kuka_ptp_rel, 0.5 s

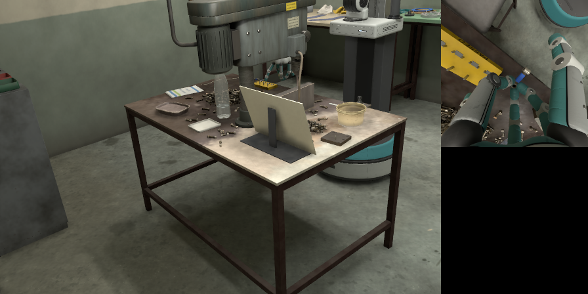R joints 7 48 96 0 36 -82, 617 -71 58, 0 -1 -100, 25 97 0, 7, tips 0 -11 146, 89 -29 145, 7 9 145, -7 10 146, -90 -29 145. Torso joints 659. Base. Camera 2238 1587 728, -51 -75 -42, -79 60 -9

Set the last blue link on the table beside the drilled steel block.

PTP_REL {A1 -8.97, A2 1.38, A3 0.16, A4 0.08, A5 -1.52, A6 10.81}
GRIP(0.0)
